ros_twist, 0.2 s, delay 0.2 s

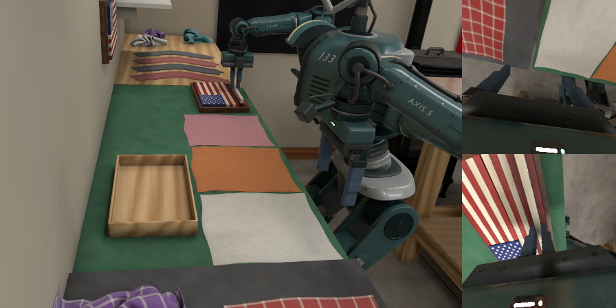R 225 -504 57, 0 0 -100, -100 -2 0, 11. L 219 420 172, 0 0 -100, 0 -100 0, 110. Base. Camera 538 1061 535, -18 -89 -43, -98 16 8

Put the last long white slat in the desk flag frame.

right_twist: {linear: {x: 0.006, y: -0.003, z: -0.004}, angular: {x: 0.04, y: 0.01, z: 0.02}}
right_gripper: {position: 0.008}
left_twist: {linear: {x: 0.000, y: 0.000, z: 0.000}, angular: {x: 0.00, y: 0.00, z: 0.00}}
left_gripper: {position: 0.110}
cmd_vel: {linear: {x: 0.000, y: 0.000}, angular: {z: 0.00}}
